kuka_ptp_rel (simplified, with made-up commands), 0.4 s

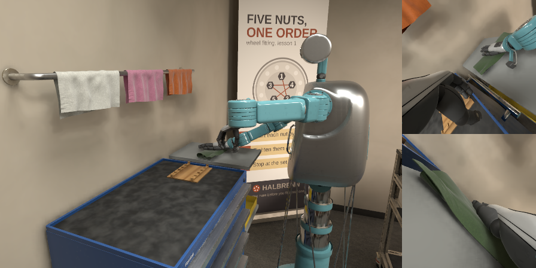R joints 55 19 -82 85 -9 -62 85, 587 -51 919, 43 2 -90, 90 4 43, 28, tips 49 106 74, 26 143 97, 5 153 102. L joints 96 55 -97 139 49 -77 80, 401 167 1073, 0 1 -100, -99 16 0, 42, tips 15 -18 124, 21 -76 126, 4 -75 126. Torso joints 391. Base. Camera -27 1288 1439, 44 -86 -24, -89 -46 -1

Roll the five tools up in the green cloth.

R: PTP_REL {A1 0.75, A2 -1.36, A3 0.51, A4 -3.44, A5 0.68, A6 2.09, A7 -0.58}
R: GRIP(28.4)
L: PTP_REL {A1 -0.01, A2 0.04, A3 -0.01, A4 -0.03, A5 0.00, A6 0.05, A7 -0.05}
L: GRIP(42.3)
